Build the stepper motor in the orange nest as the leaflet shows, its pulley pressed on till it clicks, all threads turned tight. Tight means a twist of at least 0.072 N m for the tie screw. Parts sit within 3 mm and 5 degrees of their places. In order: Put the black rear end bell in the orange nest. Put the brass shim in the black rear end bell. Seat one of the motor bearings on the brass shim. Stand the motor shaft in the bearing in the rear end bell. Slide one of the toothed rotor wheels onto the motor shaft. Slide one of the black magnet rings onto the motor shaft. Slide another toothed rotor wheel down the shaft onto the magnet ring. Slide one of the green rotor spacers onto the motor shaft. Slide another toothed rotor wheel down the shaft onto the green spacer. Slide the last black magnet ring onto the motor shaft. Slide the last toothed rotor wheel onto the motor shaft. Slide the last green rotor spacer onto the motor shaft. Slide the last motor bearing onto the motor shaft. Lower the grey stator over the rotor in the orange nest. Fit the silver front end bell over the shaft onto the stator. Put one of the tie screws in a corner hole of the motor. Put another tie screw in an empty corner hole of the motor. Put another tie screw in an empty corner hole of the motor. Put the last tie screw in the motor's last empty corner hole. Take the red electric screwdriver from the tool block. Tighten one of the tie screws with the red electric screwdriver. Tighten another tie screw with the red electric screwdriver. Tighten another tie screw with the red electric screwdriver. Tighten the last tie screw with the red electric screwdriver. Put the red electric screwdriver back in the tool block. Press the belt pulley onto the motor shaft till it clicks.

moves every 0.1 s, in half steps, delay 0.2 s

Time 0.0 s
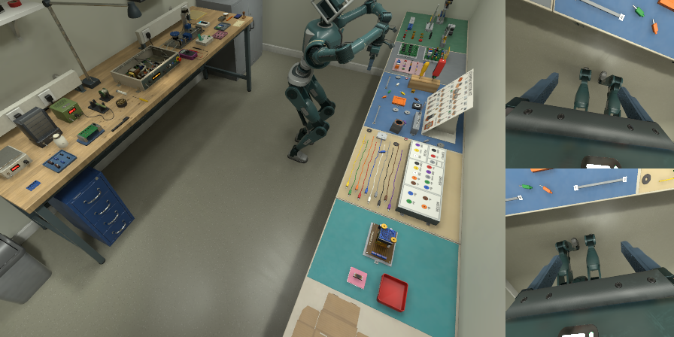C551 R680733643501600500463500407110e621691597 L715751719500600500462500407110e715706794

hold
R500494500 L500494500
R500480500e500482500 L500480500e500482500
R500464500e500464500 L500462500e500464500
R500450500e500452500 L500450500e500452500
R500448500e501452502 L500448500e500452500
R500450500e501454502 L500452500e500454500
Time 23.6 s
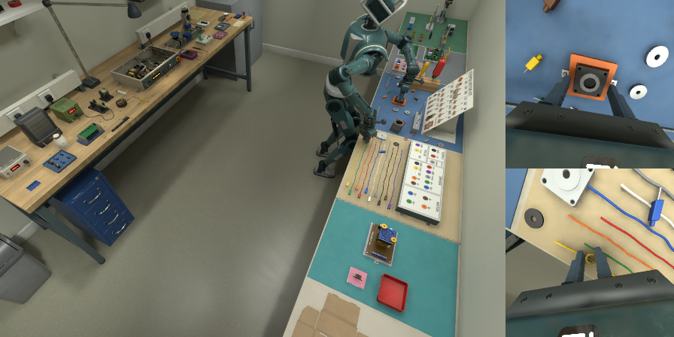C551 R671805547520598506530500405020e608700563 L753800646500600500454500411069e764738721

R585430517e523498473 L497484618501510502500
R609460522e551516435 L505492628500510500500
R622484527500500500500e575534415 L518494627502510499500
R597496525 L522496595502510499500
R547500513 L515500546
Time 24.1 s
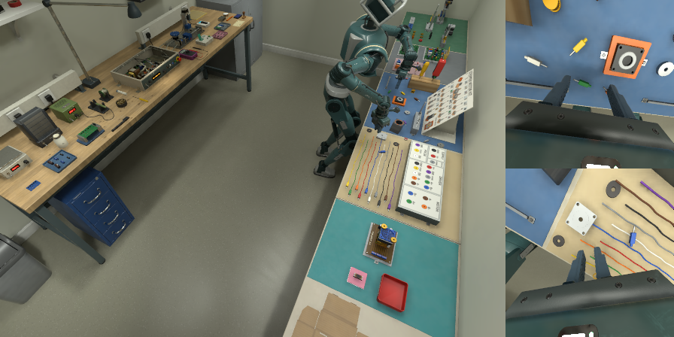C551 R687787551520598507530500405018e611698560 L752790671500600499448499414069e763731746

hold
R499500498
hold
hold
L500500500
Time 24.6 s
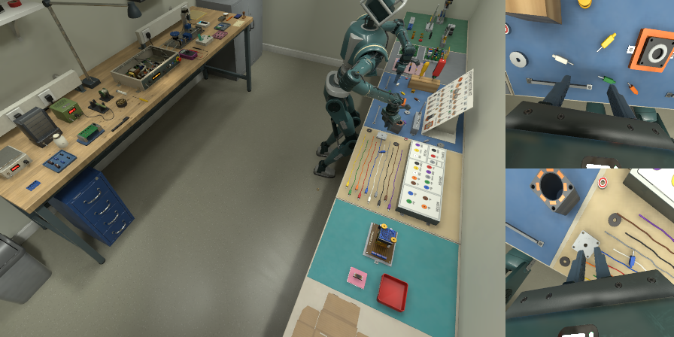C551 R699786554520598507530500405018e620702551 L755789683500600500444500417069e759728758

hold
hold
hold
hold
hold
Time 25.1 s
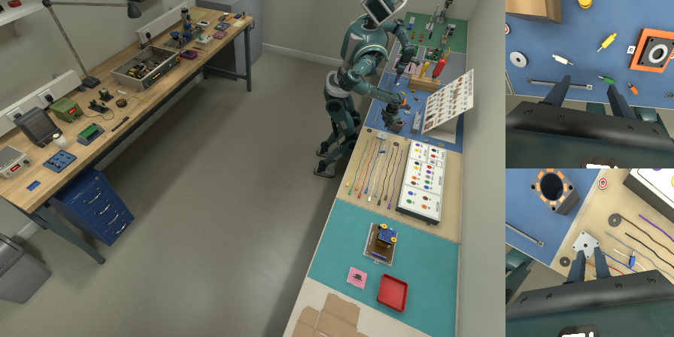C551 R700786554520598507530500405018e620702551 L755789683500600500445500417069e759728758

hold
hold
hold
hold
hold
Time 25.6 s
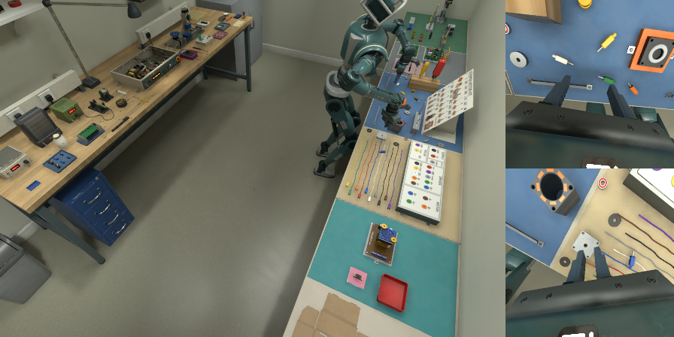C551 R700786554520598507530500405018e620702551 L755789683500600500445500417069e759728758

hold
hold
hold
hold
hold
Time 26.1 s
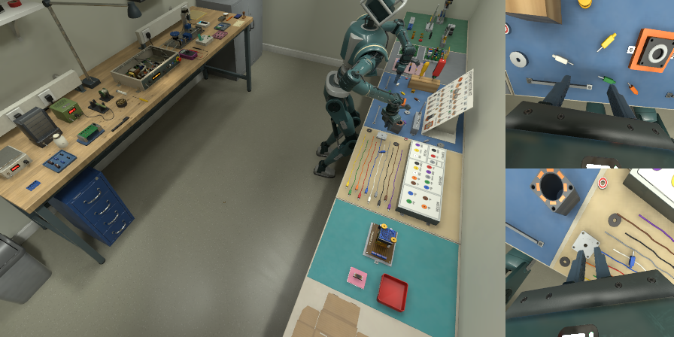C551 R700786554520598507530500405018e620702551 L755789683500600500445500417069e759728758

hold
hold
hold
hold
hold
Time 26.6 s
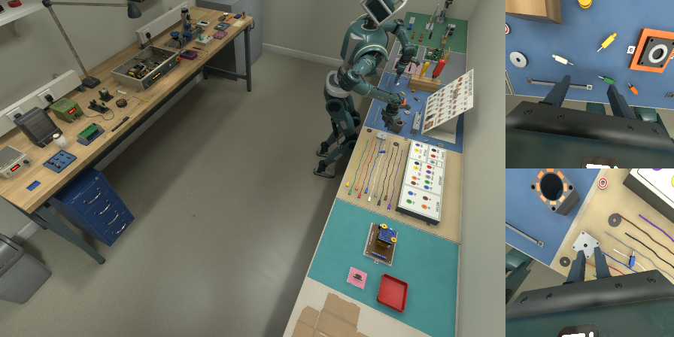C551 R700786554520598507530500405018e620702551 L755789683500600500445500417069e759728758

hold
hold
hold
hold
hold
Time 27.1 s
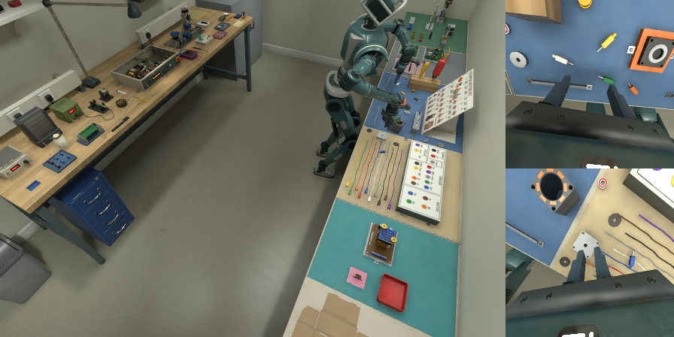C551 R700786554520598507530500405018e620702551 L755789683500600500445500417069e759728758

hold
hold
hold
hold
hold
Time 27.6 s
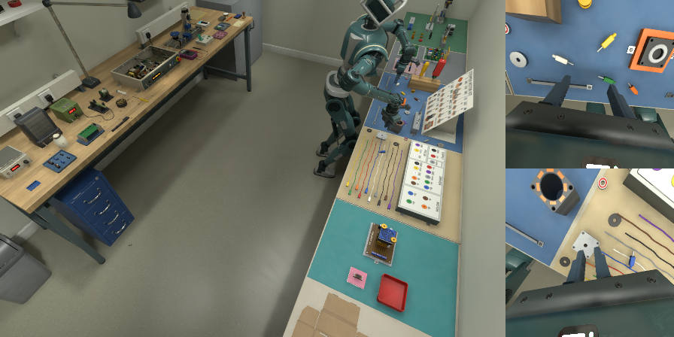C551 R700786554520598507530500405018e620702551 L755789683500600500445500417069e759728758

hold
hold
hold
hold
hold
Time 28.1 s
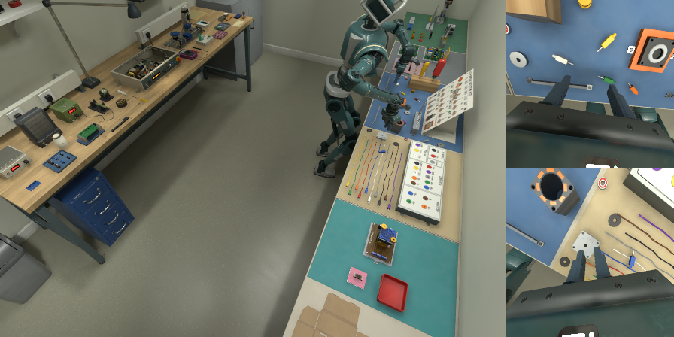C551 R700786554520598507530500405018e620702551 L755789683500600500445500417069e759728758

hold
R484498494502510504528
R464496487504522509500
R435492475507540517500
R410490466509556522500
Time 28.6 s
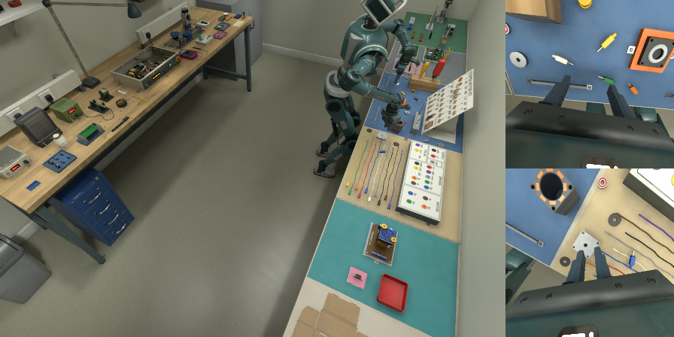C551 R699786554519598507528501404023e619702552 L755789683500600500445500417069e759728758

R392488458511568526500e457474548
R385486457511572528500e462476548
R385486457512574530500e473474539
R385486457512572530500e484476530
R385484457512572530500e488476524
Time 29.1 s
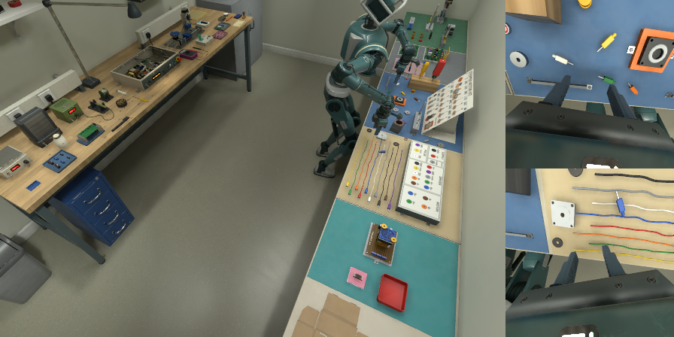C551 R678784546506599509484509402046e610695562 L755789683500600500445500417069e759728758

R385484459512572530500e494478518
R391484461511570528500e501480508
R401486465511564526500e503486503
R426490472508548520500
R452494483506532515500
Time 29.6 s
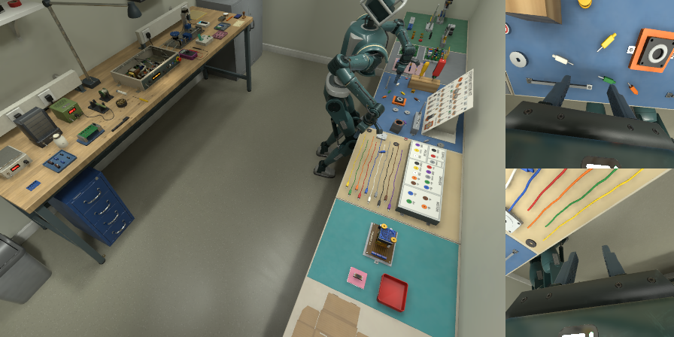C551 R646780534490597524421507439046e607689568 L755789683500600500445500417069e759728758

R476496490501514508500
R492498497499504503500
hold
hold
hold
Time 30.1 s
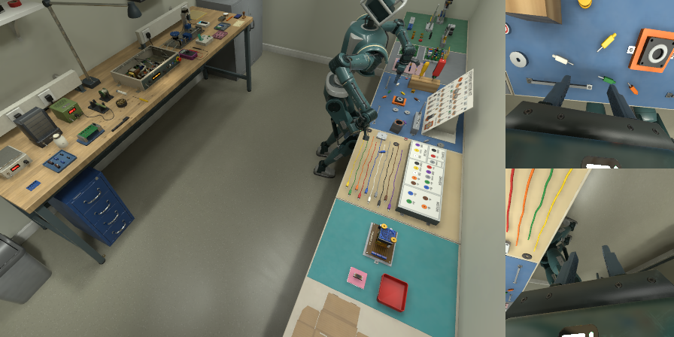C551 R634778530487594531408500461046e608688568 L755789683500600500445500417069e759728758

L507484495494506496500
L515464489487514490500
L530432479477526481500
L542404472469534472500
L551384466463542468500
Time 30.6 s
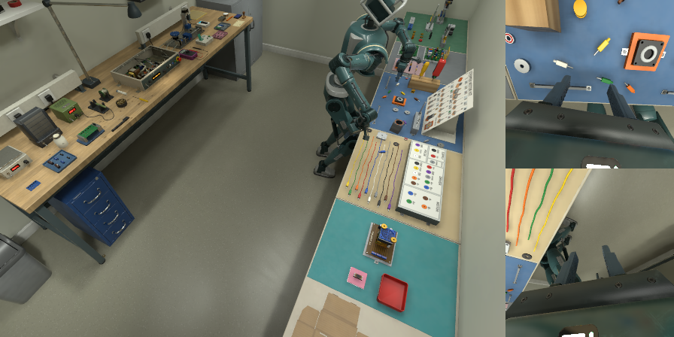C551 R634778530487594531408500461046e608688568 L757785682505600494439498421069e759726760

L552376463459544465500
L549378462460544467500
L545388466464540470500e475476539
L533416475471530477500e480480525
L522444485480520484500
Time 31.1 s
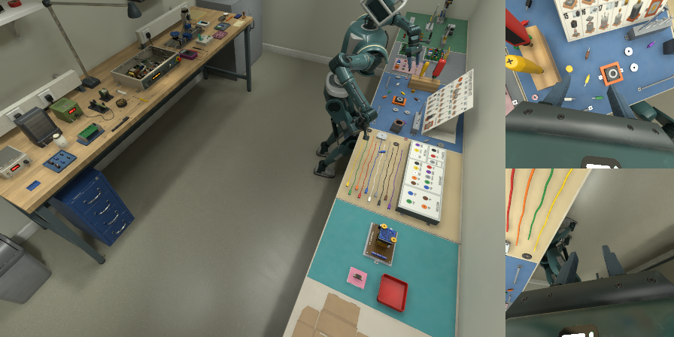C551 R634778530487594531408500461046e608688568 L770755673522587456413497450069e753718770

L510474492
L503492497497502497500
hold
L500502500500500500500
hold
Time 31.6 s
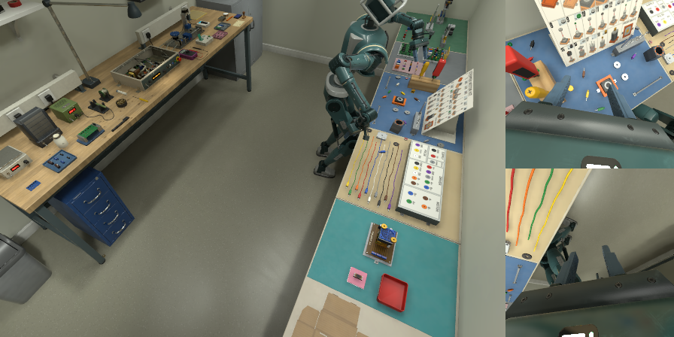C551 R634778530487594531408500461046e608688568 L774745670524579443408500461069e750715774

hold
B499499497
B498498492
B497496485
B496495479
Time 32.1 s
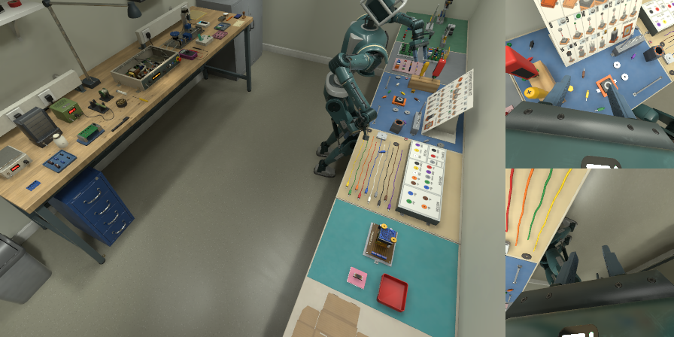C551 R634778530487594531408500461046e607688568 L774745669524579443408500462069e750715774

B495493473
B494492468
B493490462
B491489456
B490488450
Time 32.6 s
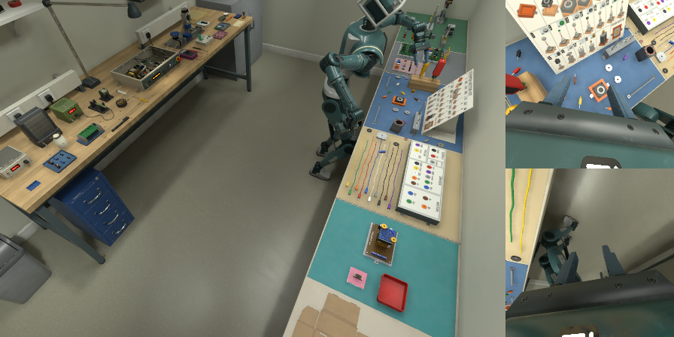C551 R618778531490594532405500470046e597688571 L770745657518579441405500470069e756715765

B489487445
B488486441
B487484436
B486483432
B485482427
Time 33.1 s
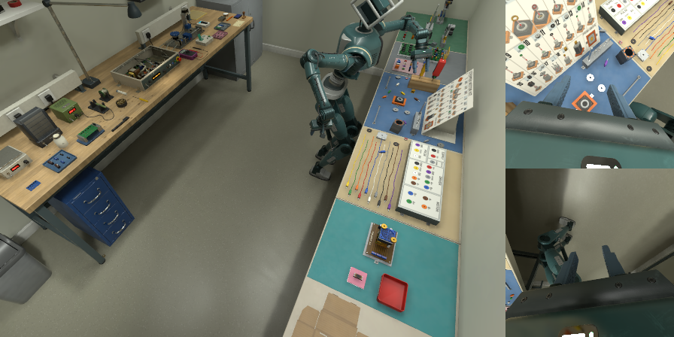C551 R588778536495594534401500487046e573688580 L760745635508579439401500487069e765715742

B484482424
B484481421
B483481419
B483480416
B482479414
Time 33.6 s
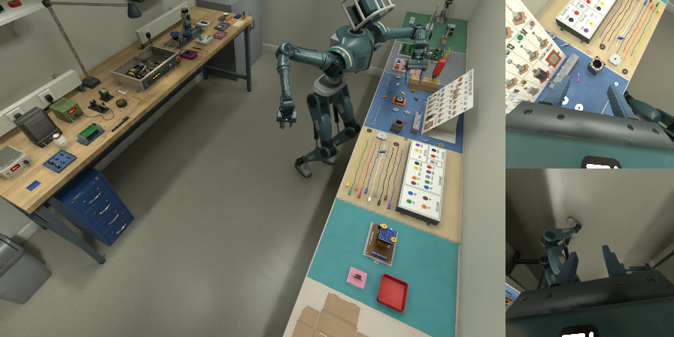C551 R541778557505594533401500516046e542688601 L734745602490579439401500516069e770715707

B482479412
B481479411
L501498502 B481479410
B481478410
B481478410
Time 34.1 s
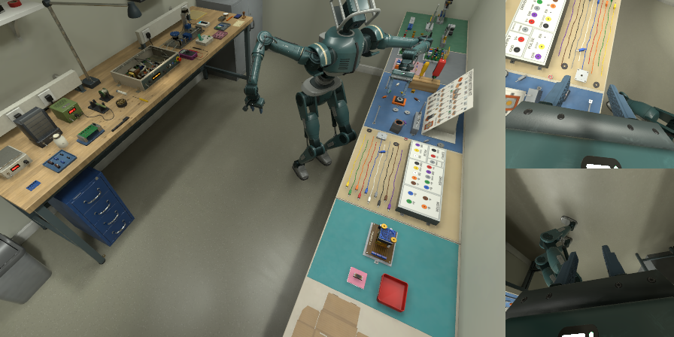C551 R504778590515594531410500543046e515688636 L701745579473579445410500543069e764715666

B482479411
B482479412
B482479413
B482480416
B483481418
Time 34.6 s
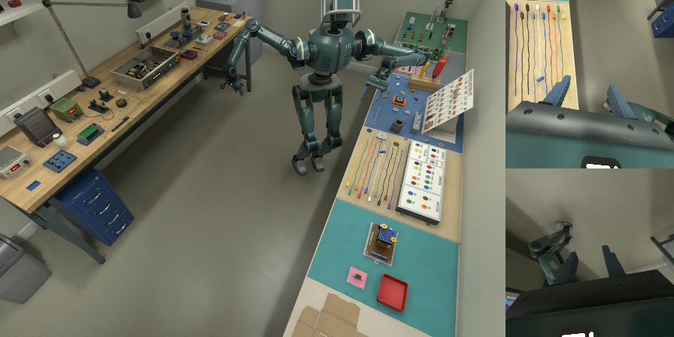C551 R472778644524594523431500572046e499688678 L653745564456579457431500572069e744715627

B484481421
B484481423
B485482427
B486483430
B487484434
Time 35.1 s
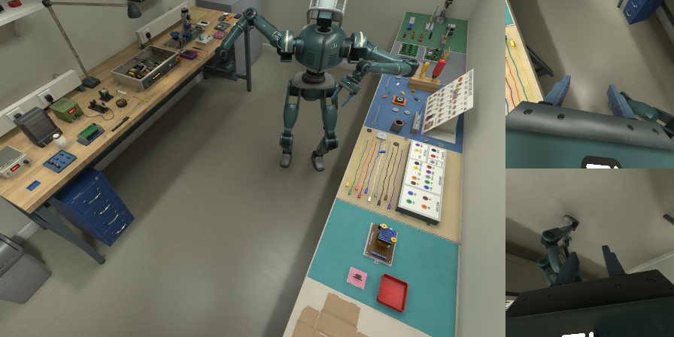C551 R461778694530594516454500589046e497688720 L611745566445579472454500589069e717715599

B487485439
B488486444
B490488449
B491489454
B492490459
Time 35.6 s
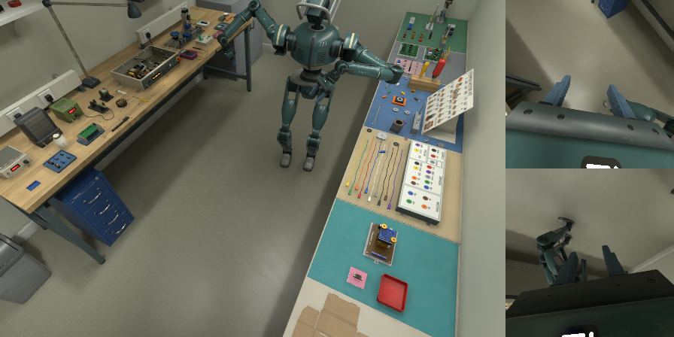C551 R463778733533594508475500597046e504688752 L581745575440579485475500597069e690715584

B493491465
B494493471
B496494477
B497496482
B498497489
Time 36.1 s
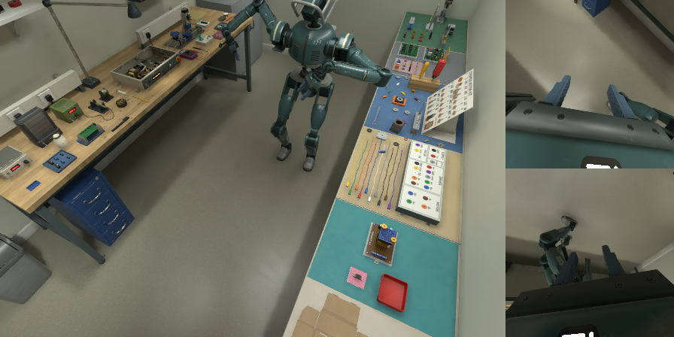C551 R468778756534594504488500599046e512688770 L564745583439579493488500599069e672715577

B499499495
B502500499
B506501500
B510501500
B515501499
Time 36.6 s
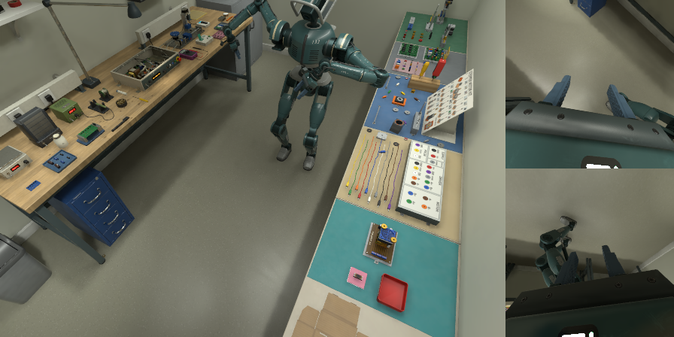C551 R470778760534594503491500600046e514688774 L561745585439579494491500600069e668715576

B519502498
B524503498
B528503498
B533503498
B537504497
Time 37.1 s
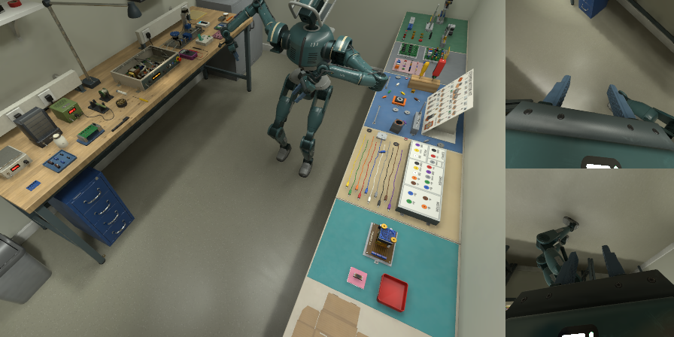C551 R466778752534594503491500600046e511688767 L557745576439579495491500600069e664715568

B541505497
B544505497
B548505497
B552505496
B555506496
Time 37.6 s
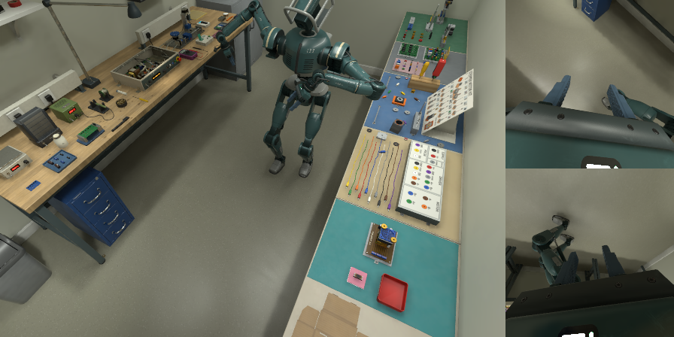C551 R458778734534594503492500600046e504688749 L547745558439579495492500600069e655715549

B558506496
B561507496
B564507495
L499502498 B566507495
B569507495
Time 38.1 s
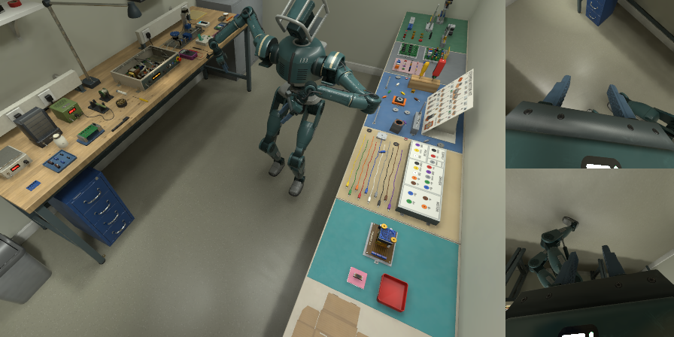C551 R447778709534594502494500600046e493688724 L533745531439579496494500600069e641715521

B571508495
B573508495
B575508494
B576508494
B578508494
